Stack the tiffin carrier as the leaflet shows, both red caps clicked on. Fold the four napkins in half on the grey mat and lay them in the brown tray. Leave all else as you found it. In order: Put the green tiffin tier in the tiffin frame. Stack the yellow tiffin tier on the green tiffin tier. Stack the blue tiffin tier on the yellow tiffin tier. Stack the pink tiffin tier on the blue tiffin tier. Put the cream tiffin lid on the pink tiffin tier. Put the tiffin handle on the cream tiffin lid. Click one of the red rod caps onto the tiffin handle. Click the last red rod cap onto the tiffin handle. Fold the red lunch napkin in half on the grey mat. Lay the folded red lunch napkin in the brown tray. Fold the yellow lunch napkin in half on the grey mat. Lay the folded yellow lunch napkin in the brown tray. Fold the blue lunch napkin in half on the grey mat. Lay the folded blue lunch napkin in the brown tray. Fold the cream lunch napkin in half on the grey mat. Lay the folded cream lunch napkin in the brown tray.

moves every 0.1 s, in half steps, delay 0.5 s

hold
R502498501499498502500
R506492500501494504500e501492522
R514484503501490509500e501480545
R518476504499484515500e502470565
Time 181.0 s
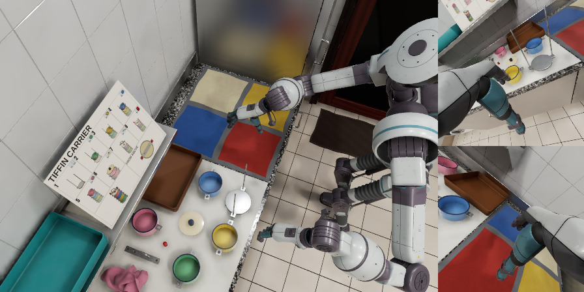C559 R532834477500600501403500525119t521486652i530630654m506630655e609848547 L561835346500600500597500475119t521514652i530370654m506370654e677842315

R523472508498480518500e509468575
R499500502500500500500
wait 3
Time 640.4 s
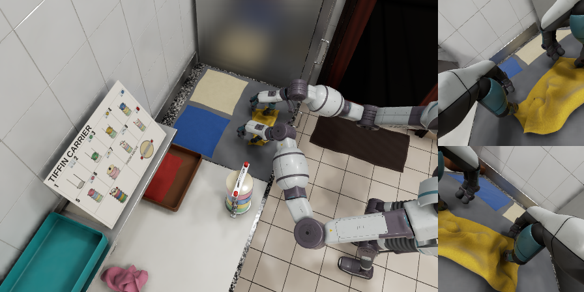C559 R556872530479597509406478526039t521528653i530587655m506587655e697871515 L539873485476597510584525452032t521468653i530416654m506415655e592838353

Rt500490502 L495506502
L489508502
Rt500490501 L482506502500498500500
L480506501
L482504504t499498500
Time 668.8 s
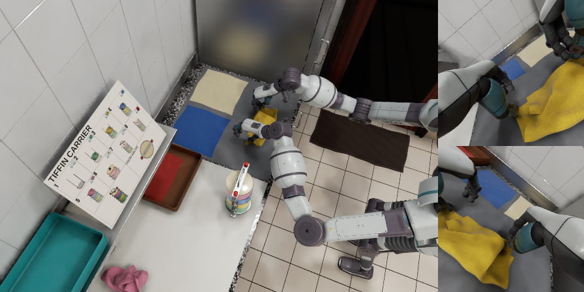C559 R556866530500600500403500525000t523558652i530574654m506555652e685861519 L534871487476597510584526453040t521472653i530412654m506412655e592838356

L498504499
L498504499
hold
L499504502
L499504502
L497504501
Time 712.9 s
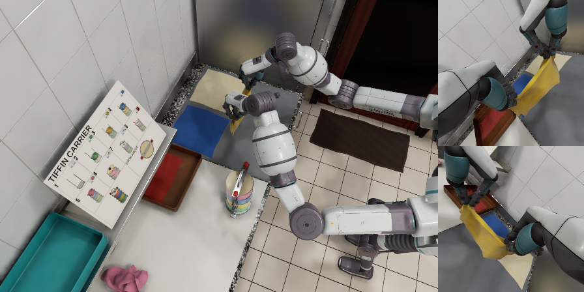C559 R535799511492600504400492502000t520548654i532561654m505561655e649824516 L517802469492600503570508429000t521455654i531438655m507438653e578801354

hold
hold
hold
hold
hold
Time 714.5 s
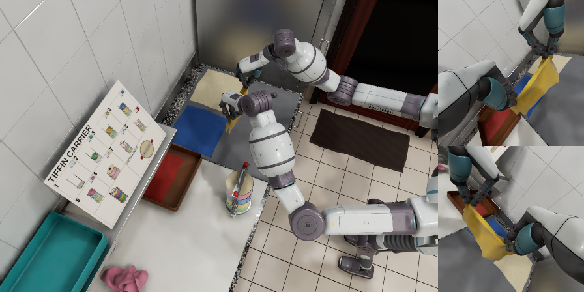C559 R532793507491600504400491499000t520548654i532561654m505561655e645817515 L514796465492600504567508426000t521455654i531438655m507438653e578797353

B506528500
B507531501
B507534501
B507536501
B508538501
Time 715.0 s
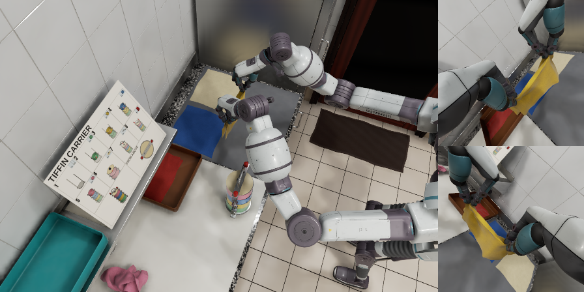C559 R527793501492600504400492499000t520548654i532561654m505561655e641817510 L509795459492600504567508426000t521455654i531438655m507438653e574797347

B508539501
L500500500 B509540501
B509541501
B509542501
B508541501
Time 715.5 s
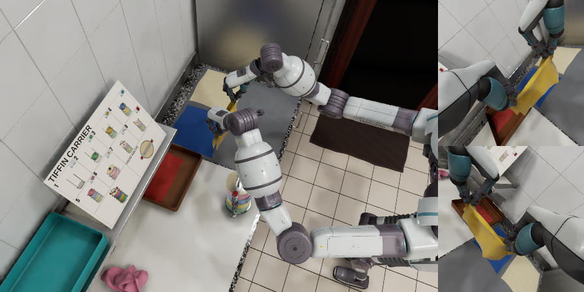C559 R517793486492600504400492499000t520548654i532561654m505561655e631817496 L499796444492600504567508427000t521455654i531438655m507438653e565797334

B508540501
B508538501
R501500503 B508536501
B507534501
B506531501
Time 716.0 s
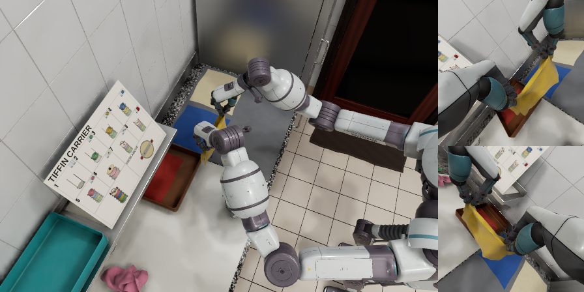C559 R504793468492600504400492499000t520548654i532561654m505561655e619817479 L487796426492600504568508427000t521455654i531438655m507438653e553797316

B506528501
B505525501
B504521500
B503517500
B503512500
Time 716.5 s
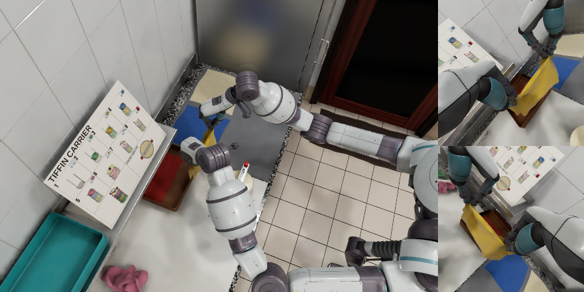C559 R493793452492600504400492498000t519549654i532561654m505561655e607817463 L476796410492600504568508427000t521455654i531438655m507438653e542797299

B502508500
hold
hold
hold
hold
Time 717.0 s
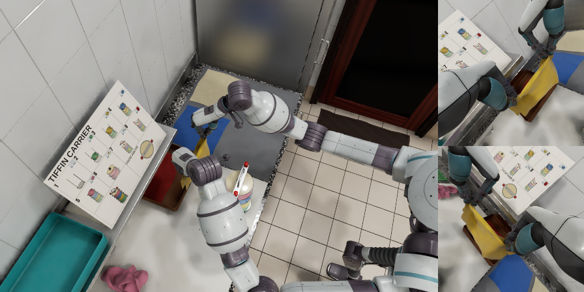C559 R487793442492600504400492498000t519549654i532561654m505561655e600817452 L469796400492600504568508427000t521455654i531438655m507438653e535797289

hold
hold
hold
hold
hold
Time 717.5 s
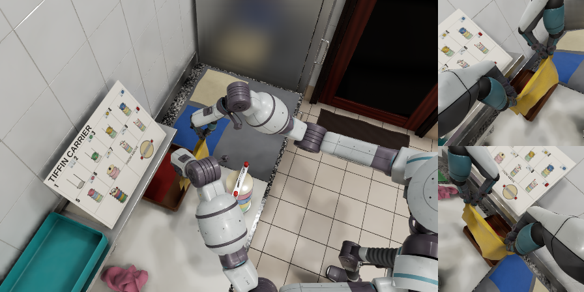C559 R486793441492600504400492498000t519549654i532561654m505561655e599817451 L469795399492600504568508427000t521455654i531438655m507438653e534797287

hold
R500508500 L500508500
R500518500 L500518500
R500532500 L498532499
R500540500499500497500 L497540501499500497500
R500550500 L497552501
R500556500 L499556502499502497500
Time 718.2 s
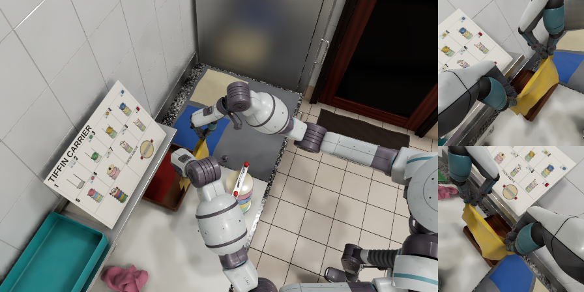C559 R486793441492600504400492498000t519549654i532561654m505561655e599817451 L469795399492600504568508427000t521455654i531438655m507438653e534797287

R500560500499500497500 L497560501
R500558500 L497560501499500497500
R500560500 L498558499499500497500
R502560501499500497500 L499560502
R502560501 L499558502e506524489
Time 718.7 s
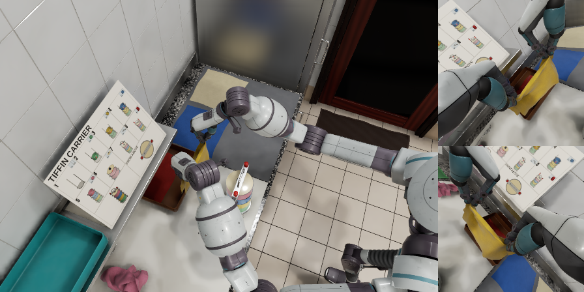C559 R486801441493600503400493498000t519549654i532560654m505561655e601822450 L469804399493600503568507427000t521455654i531438655m507438653e535802287

R500558500 L500560500499500497500
R500560500 L498558499
R500558500 L498560499
R502560501499500497500 L500560500
R500560500 L500558500
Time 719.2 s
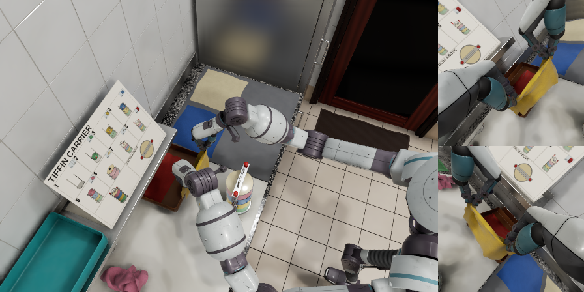C559 R486816441495600502400495498000t519549654i532560654m505561655e605831450 L468819399494600502568506427000t521455654i531438655m507438653e537809285

R495558502 L496558501499500497500
R492558504 L490558505
R480550508502500507500 L480550510502500505500
R469542515506500513500 L469542515505500515500
R459532519508500518500 L460530517508500520500e506514502
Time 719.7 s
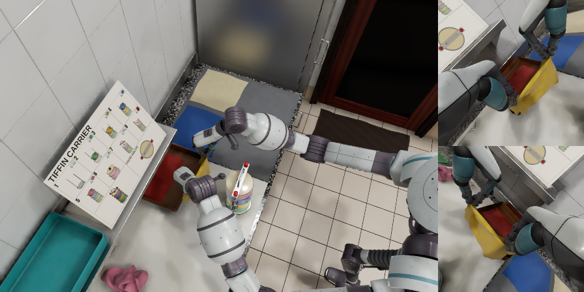C559 R486831441496600502400496499000t519549654i532560654m505561655e610839449 L468834399496600502568504427000t521455654i531438655m507438653e539816283

R455522520508500520500 L455524520510500520500
R452518521508500520500 L450520520510500520500
R452520521510500520500 L452520521510500519500
R452522521510500520500 L450518520508500518500
R452522521508500520500 L452520521508500518500
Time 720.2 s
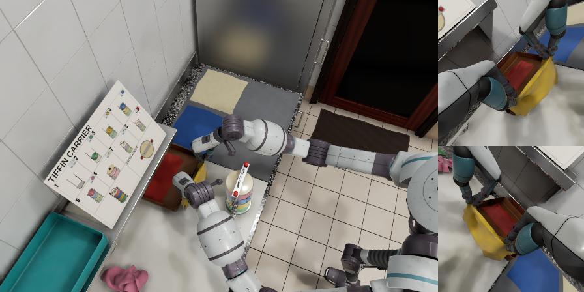C559 R482844442493600503400493499000t519549654i532560654m505561655e613844447 L464847401493600503568507427000t521455654i531438655m507438653e541822284

R452524521507500517500 L452524521507500517500
R455526520505500515500 L452528521507500515500
R455528520505500515500 L452528521505500515500
R454528522506500513500 L455530520506500513500
R454530522507500511500 L455530520505500510500
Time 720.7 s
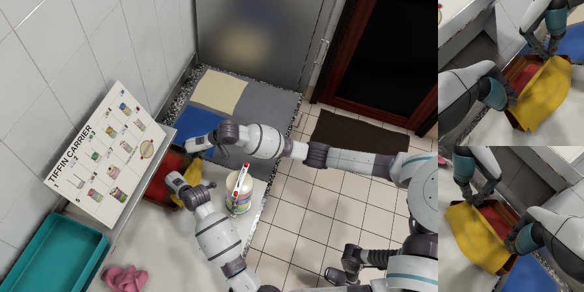C559 R470850448477597510403477497000t519548654i532560654m505561654e613846445 L452853406477597510565523428000t521455654i531438655m507438653e542826288

R455530520505500510500 L455532520505500510500
R457534519 L455532520
R459536519502502505500 L457536519502498505500
R460530516502502505500 L460532517
R466528513 L466530513501500504500
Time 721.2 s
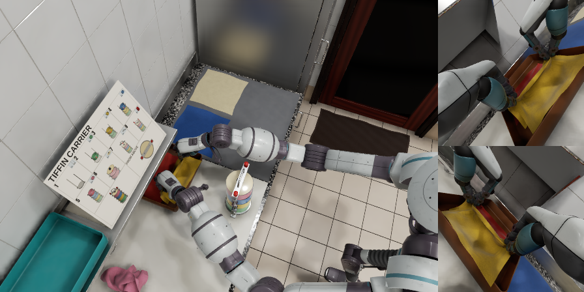C559 R458857453466593514406466496000t519548654i532560654m505561654e610845442 L440859412466593515562534429000t521454654i531438655m507438653e543828295

R474520512501500503500 L474520512
R483514507501500503500 L483514507501500503500
R492508504 L490506503
hold
R499498502
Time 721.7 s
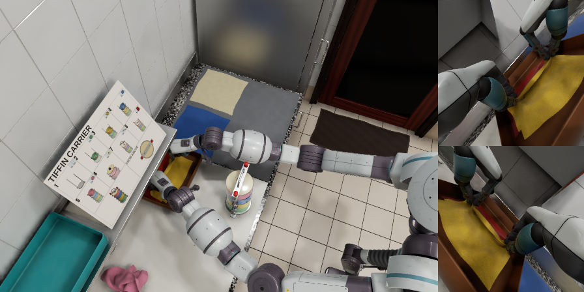C559 R447865458461591517408461496000t519548654i532560654m505561654e603840438 L429868416461591517560538430000t521454654i531438655m507438653e544827307

hold
hold
hold
Rt504524491i497489495m501494497 Lt503476491i498514494m500503498
Rt503509496i497502499m501505499 Lt501490496i499500499m499494500
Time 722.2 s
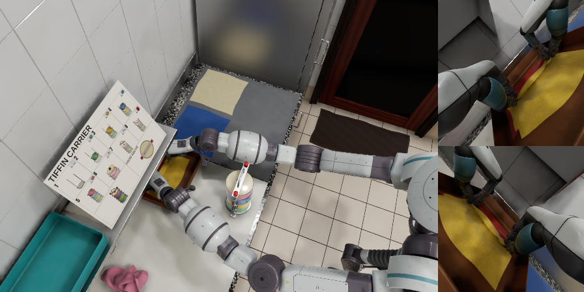C559 R442868459460590517408460495000t519548654i532560654m505561654e600836436 L425871418460590517559540430000t521454654i531438655m507438653e545825313

Rt502492499i499516501m501518501 Lt501506499i499485501m499485501
Rt502485499i499519501m501515500 Lt501512500i500481501m499485501
Rt502482500i499521500m500517500 Lt501516500i500479500m500485501
Rt500489501i499511500m500508500 Lt500510500i500490499
Ri499503499 Lt500503500m500496500
Rt500500501
Rt500501500 Li500501500
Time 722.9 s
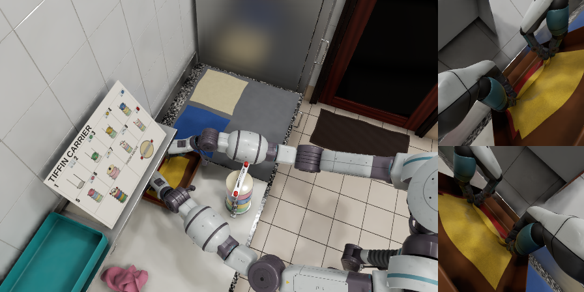C559 R442868459460590517408460495000t519549653i531566655m506567654e600836436 L425871418460590517559540430000t521453653i530435655m506432653e545825313

hold
R498500499 L499500502
R496498501 L497498503
R492496504 L492496504
R490494505 L490492505
R490490505 L490490505
R490484503 L492486504
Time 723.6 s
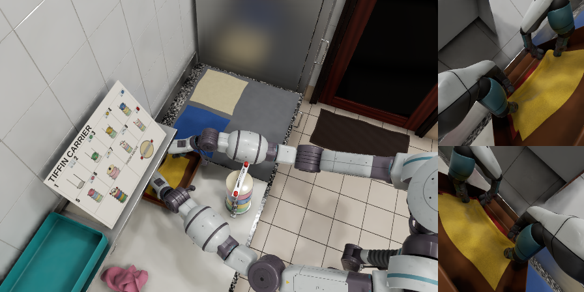C559 R442868460460590517408460495029t521534653i530582654m506583655e600836436 L425871418460590517559540430028t522467653i530418654m506418654e545825313

R493480502 L494482500e494484500
R496478501 L496478501
R500480500 L498478499
R500480500 L500482500
R499486502 L500486500
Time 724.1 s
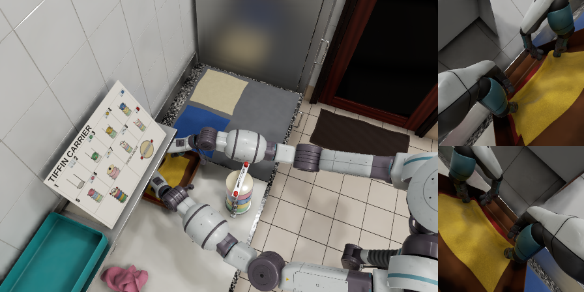C559 R441867460460590517408460495029t521534653i530582654m506583655e598833435 L423870419460590517559540430028t522467653i530418654m506418654e544823316

R497490501 L499488502
R498494499
hold
R500498500 L500500500
hold
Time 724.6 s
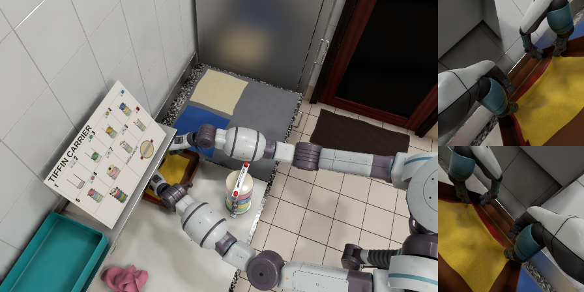C559 R440862461460590517408460495029t521534653i530582654m506583655e597831436 L422865419460590517559540430028t522467653i530418654m506418654e543820316

hold
R509496499t500496500i500504500m500503500 L508496494t500504500i500496500m500496500
R519490494499498497500t500494500i500506500m500506500 L520490490t500506500i500494500m500494500
R535482491 L535484481499500497500
R546474489498500495500 L547476476498500495500
R557470489498500495500 L556470469498500495500
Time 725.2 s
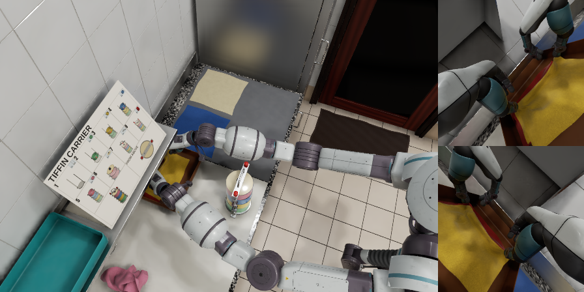C559 R439861461460590517408460495029t521534653i530582654m506583655e597830436 L422863419460590517559540430028t522467653i530418654m506418654e543819316

R562468488496500494500e544534533 L565470468496502492500
R568470495496500492500 L568468465496502492500
R568472505495502490500 L567466467497500490500e497504431
R567482520492504487500 L565464468495500490500e496496439
R564488534489508483500 L562462469494500487500e497490450
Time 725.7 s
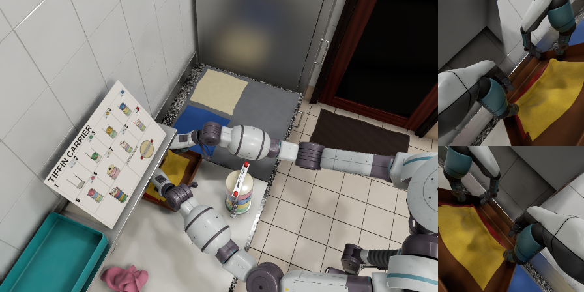C559 R447857459462591516408462495040t521528653i530588654m506588655e602836439 L429860416462591516560538430040t521472653i530412654m506412654e542823306

R561494543488510481500 L561456471493502483500e494482462
R560496547488512481500 L558452474492500480500e490472473
R559498549490512481500 L556446475491500478500
R556498550489512483500 L552442478489502477500
R553506555491512484500 L547438481489502477500
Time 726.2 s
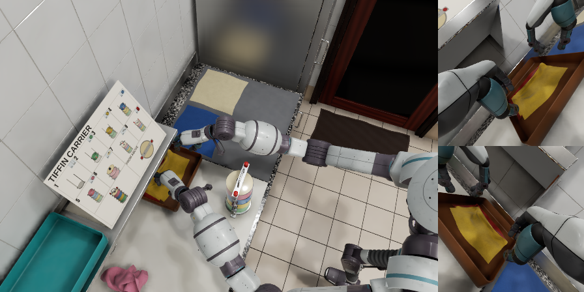C559 R464850460469594513405469499040t521528653i530588654m506589655e612844447 L446851407467593514562532429040t522472653i530412654m506412654e542826288

R547516557492514487500 L540432483491500478500
R541526557494516487500 L529424489493500485500
R536532560493518489500 L518420492
R534534559493518489500 L510416497
R533536561495518490500 L503416497
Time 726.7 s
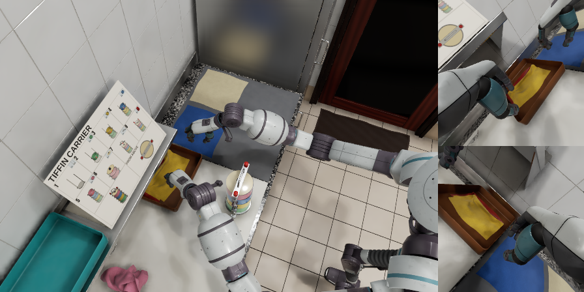C559 R480850472484599506402484511040t521528653i530588654m506589655e618843455 L461838401483598507566517427040t522472653i530412654m506412654e541820281

R529538555497518490500 L502416501e487450512
R526544547497516490500 L502420501
R517550529 L500426500
R508552513499504497500 L501436498
R501546503 L500450500
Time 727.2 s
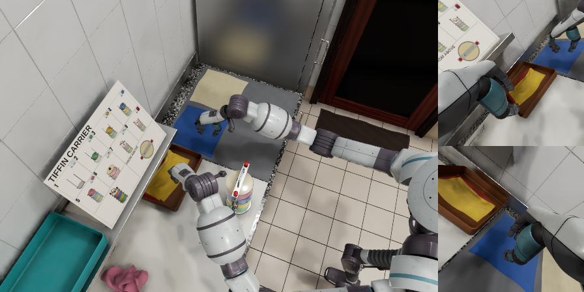C559 R490857486495600502403495526040t521528653i530588654m506589655e623843459 L467819398491600504567509427040t522472653i530412654m506412654e537811282

R498534499 L502464501
L502482501
R501506498
hold
hold
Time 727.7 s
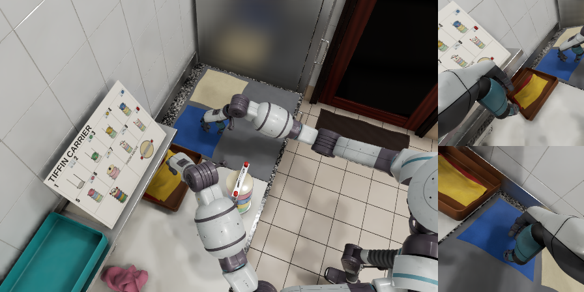C559 R495869495500600499406500534040t521528653i530588654m506589655e626845461 L467801398491600504567509427040t522472653i530412654m506412654e535800285

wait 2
R500502500
R500504500
R500506500
R500506500
hold
R500504500
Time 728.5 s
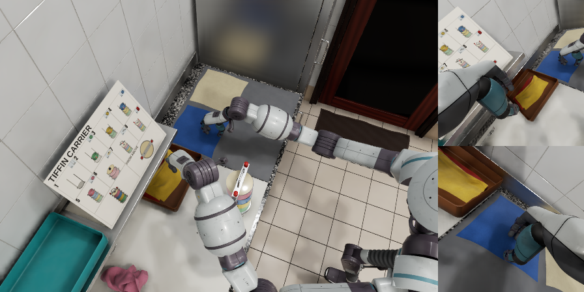C559 R495872495500600500406500534040t521528653i530588654m506589655e626846460 L467797398491600504567509426040t522472653i530412654m506412654e534797287

R498504499
R503506499
R508504496
R515506495
R522506491m500499500
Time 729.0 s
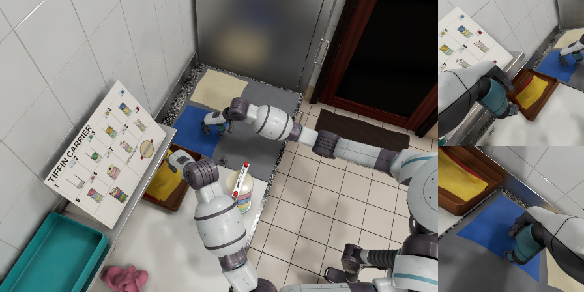C559 R495873495500600500406500534040t521528653i530588654m506589655e627847460 L467797398491600504567509426040t522472653i530412654m506412654e534798287

R530506487
R537506486
R540506484t500497500m500498500
R542506483t500496500
R540506483
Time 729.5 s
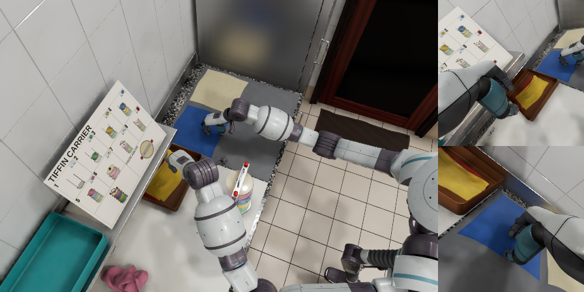C559 R496874494500600500406500534040t521529653i530588654m506589655e628848460 L467797398491600504567509426040t522472653i530412654m506412654e534798287

R542506483t501496501
R540506484m500498500
R540506484t501500500
R540506483t500504499i500498500m500497499
R542506483t500508499i500495500m500496499
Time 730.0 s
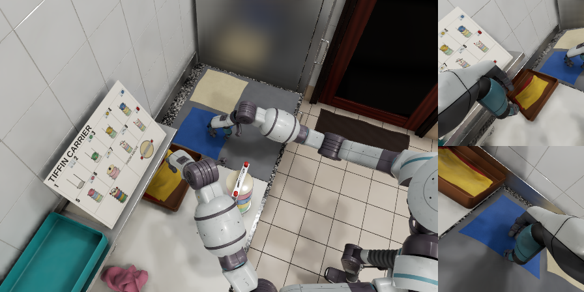C559 R504874490499600500406499534039t521529653i530588654m506589655e636854461 L467797398491600504567509426040t522472653i530412654m506412654e534798287

R540506484t500507499
R534506487t500503500i500498500
R527506489i500498500m500498500
R522506491t500499500i500498499
R515506495t499498500
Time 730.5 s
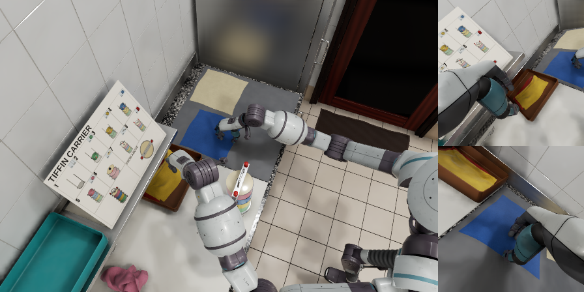C559 R514874486499600500406499534040t522528653i530588654m506589655e645859462 L467797398491600504567509426040t522472653i530412654m506412654e534798287

hold
Rt499498501i500499500
Rt500498501i500500501
Ri500501501
hold
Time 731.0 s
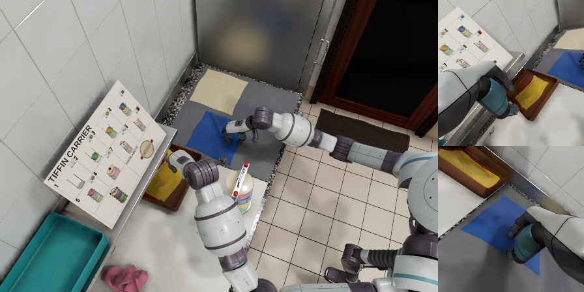C559 R521874483499600500406499534031t522534652i530586655m506585654e652862463 L467797398491600504567509426040t522472653i530412654m506412654e534798287

hold
R504506501
R509506499
R515506495
R522506491
R532506488
R540506484
R545506482
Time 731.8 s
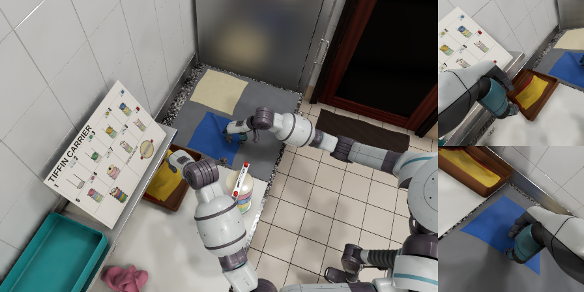C559 R522874483499600500406500534031t522533653i530585655m506585654e652862463 L467797398491600504567509426040t522472653i530412654m506412654e534798287

R545506480
R547506483
R545506482
R545506480
R545506480
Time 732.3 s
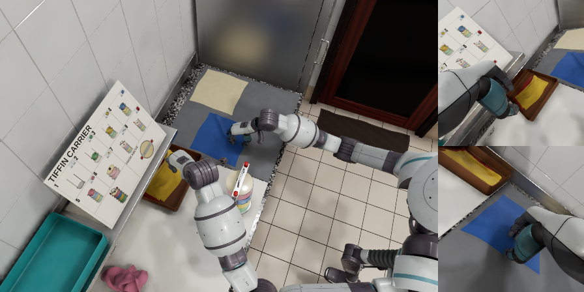C559 R528874480499600500406499535033t522533653i530588655m506585654e658864463 L467797398491600504567509426040t522472653i530412654m506412654e534798287

R547506481
R547506481
R545506480
R542506483
R537506486
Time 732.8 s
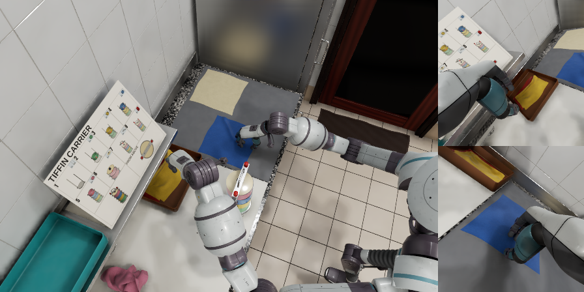C559 R539874476499600500406499534033t522533653i530587655m506585654e668868463 L467797398491600504567509426040t522472653i530412654m506412654e534798287

R529506489
R520506490
R512506496
hold
R503506499
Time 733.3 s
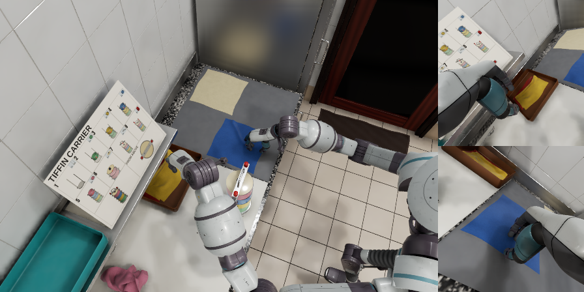C559 R549874471499600500406499534033t522533653i530587655m506585654e677870463 L467797398491600504567509426040t522472653i530412654m506412654e534798287

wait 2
R502492501
R502484501
R501466503t500497500i500500499m500502500
R502456507501498498500t500496500i500502500m500504500
R506454525501496498500t500496500
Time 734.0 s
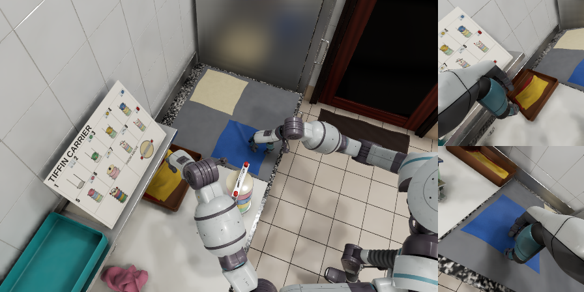C559 R554874469499600500406499535033t522533653i530588655m506585654e681871463 L467797398491600504567509426040t522472653i530412654m506412654e534798287

R512466545499492497500
R518480562498490499500
R521490567500490500500
R519496564500490500500
R515496554500490500500
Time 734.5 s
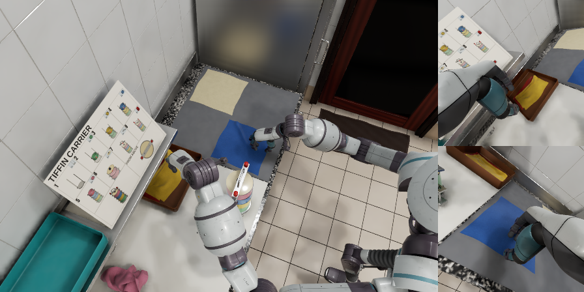C559 R554868470500600500406500534036t521530653i530586654m506586654e679868465 L467797398491600504567509426040t522472653i530412654m506412654e534797287

R510498542
R507500528500496500500
R505500515
hold
hold
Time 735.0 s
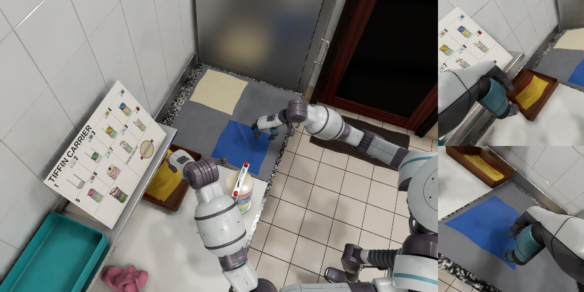C559 R558863484501600500404501526040t521528653i530588655m506588654e683862472 L467797398491600504567509426040t522472653i530412654m506412654e534798287

hold
hold
R498500499
R497500497 B500499500
R497500497 B500498500
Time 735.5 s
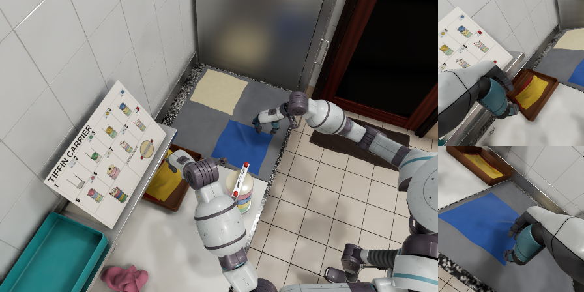C559 R560862490501600500403501523040t521528653i530588655m506589654e685860475 L467797398491600504567509426040t522472653i530412654m506412654e534798287

R498500495 B499497500
R496500494 B499496500
R494500492 B499495500
R493500491 B499494500
R491502488 B499493500
R492502487 B498493500
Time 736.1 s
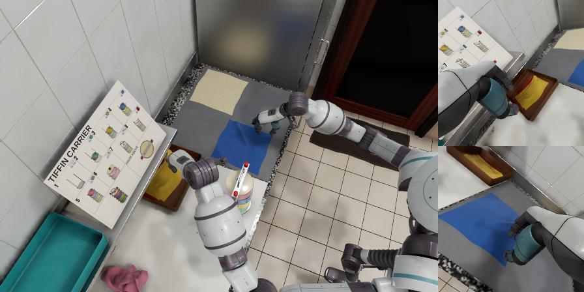C559 R559862490501600500403501523040t521528653i530588655m506589654e685860475 L467797398491600504567509426040t522472653i530412654m506412654e534797287

R492502487 L500500500 B498492500
R491500484 B498491500
R487498483 B498490500
R485500482 B498490500
R485500482 B498489500
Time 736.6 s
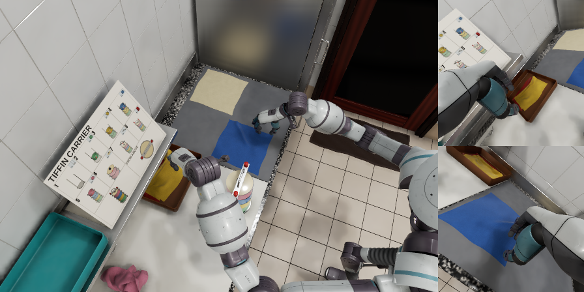C559 R559862490501600500403501523040t521528653i530588655m506589654e684861476 L469797401491600504567509426040t522472653i530412654m506412654e536797289

R486500480500498500500 B498488500
R487500478 B497487500
R485500478 B497487500
R483500475 B497486500
R482500474 B497486500
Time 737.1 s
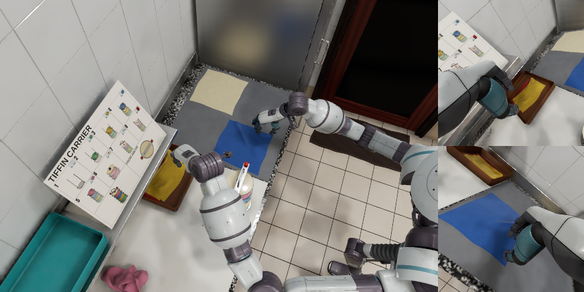C559 R559862490501600500403501523040t521528653i530588655m506589654e684862479 L472797404491600504567509426040t522472653i530412654m506412654e539798293

R482500474 B497485499
R482500474 B497485499
R482500472 B497484500
R481502470 B497483500
R478498471 B497483500
